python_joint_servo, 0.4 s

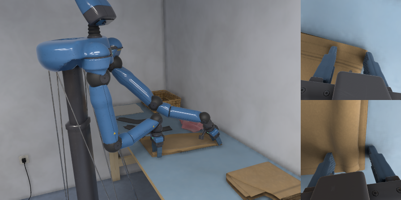R joints -44 1 103 3 -103 21, 335 45 15, -3 6 -100, 40 -91 -6, 66. L joints -12 40 41 -27 -61 47, 730 170 25, 42 32 -85, 45 -88 -11, 52. Torso joints 714. Base. Camera 379 -1454 788, -4 96 -28, 100 3 -5
right.servo_j([-0.761, 0.016, 1.801, 0.061, -1.797, 0.361])
right.gripper.move(0.066)
left.servo_j([-0.208, 0.693, 0.714, -0.476, -1.067, 0.814])
left.gripper.move(0.052)
torso.move(0.714)
base.move(0.000, 0.000, 0.000)

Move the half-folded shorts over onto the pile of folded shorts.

right.servo_j([-0.760, 0.018, 1.791, 0.060, -1.789, 0.360])
left.servo_j([-0.203, 0.712, 0.657, -0.472, -1.032, 0.823])
